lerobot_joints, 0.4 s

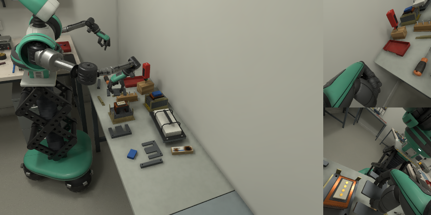R joints 85 41 -90 79 113 -110 -132, 430 -214 141, -3 1 -100, -99 10 3, 35, tips 15 22 124, 23 71 125, 6 72 125, -10 43 56, -22 41 51. L joints -9 59 21 130 63 -76 8, 410 322 195, 0 1 -100, -95 30 0, 0, tips 21 -44 81, 18 -47 124, 6 -44 75, -10 -40 66, -22 -39 59. Torso joints 294. Base. Camera 286 -1535 1005, 26 76 -59, 96 -27 8
{"right_j1.pos": 85.3, "right_j2.pos": 41.1, "right_j3.pos": -90.0, "right_j4.pos": 79.2, "right_j5.pos": 112.6, "right_j6.pos": -110.2, "right_j7.pos": -132.4, "right_grip.pos": 36, "right_thumb_x.pos": 14.6, "right_thumb_y.pos": 21.8, "right_thumb_z.pos": 124.4, "right_index_x.pos": 23.4, "right_index_y.pos": 71.2, "right_index_z.pos": 125.4, "right_middle_x.pos": 5.9, "right_middle_y.pos": 72.1, "right_middle_z.pos": 125.3, "right_ring_x.pos": -10.0, "right_ring_y.pos": 43.2, "right_ring_z.pos": 55.9, "right_little_x.pos": -22.1, "right_little_y.pos": 41.5, "right_little_z.pos": 50.7, "left_j1.pos": -8.8, "left_j2.pos": 59.1, "left_j3.pos": 21.4, "left_j4.pos": 129.9, "left_j5.pos": 63.5, "left_j6.pos": -76.4, "left_j7.pos": 8.2, "left_grip.pos": 0, "left_thumb_x.pos": 21.2, "left_thumb_y.pos": -43.7, "left_thumb_z.pos": 80.7, "left_index_x.pos": 17.7, "left_index_y.pos": -46.7, "left_index_z.pos": 124.2, "left_middle_x.pos": 5.8, "left_middle_y.pos": -43.5, "left_middle_z.pos": 74.5, "left_ring_x.pos": -10.2, "left_ring_y.pos": -40.0, "left_ring_z.pos": 66.1, "left_little_x.pos": -22.3, "left_little_y.pos": -38.7, "left_little_z.pos": 59.4, "t1.pos": 293.5, "forward.pos": 0.0, "left.pos": 0.0, "turn_left.pos": 0.0}

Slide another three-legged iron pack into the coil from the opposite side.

{"right_j1.pos": 83.0, "right_j2.pos": 33.6, "right_j3.pos": -96.9, "right_j4.pos": 75.2, "right_j5.pos": 106.1, "right_j6.pos": -107.0, "right_j7.pos": -145.2, "right_grip.pos": 21, "right_thumb_x.pos": 15.4, "right_thumb_y.pos": 41.7, "right_thumb_z.pos": 119.5, "right_index_x.pos": 22.5, "right_index_y.pos": 62.2, "right_index_z.pos": 123.4, "right_middle_x.pos": 6.4, "right_middle_y.pos": 61.2, "right_middle_z.pos": 122.2, "right_ring_x.pos": -10.2, "right_ring_y.pos": 43.0, "right_ring_z.pos": 55.8, "right_little_x.pos": -21.6, "right_little_y.pos": 41.5, "right_little_z.pos": 51.1, "left_j1.pos": -9.0, "left_j2.pos": 58.9, "left_j3.pos": 21.5, "left_j4.pos": 130.0, "left_j5.pos": 63.4, "left_j6.pos": -76.4, "left_j7.pos": 8.2, "left_grip.pos": 0, "left_thumb_x.pos": 21.2, "left_thumb_y.pos": -43.9, "left_thumb_z.pos": 80.8, "left_index_x.pos": 17.5, "left_index_y.pos": -48.1, "left_index_z.pos": 124.6, "left_middle_x.pos": 5.8, "left_middle_y.pos": -43.5, "left_middle_z.pos": 74.4, "left_ring_x.pos": -10.2, "left_ring_y.pos": -40.0, "left_ring_z.pos": 66.0, "left_little_x.pos": -22.2, "left_little_y.pos": -38.8, "left_little_z.pos": 59.3, "t1.pos": 294.0, "forward.pos": 0.0, "left.pos": 0.1, "turn_left.pos": 0.0}
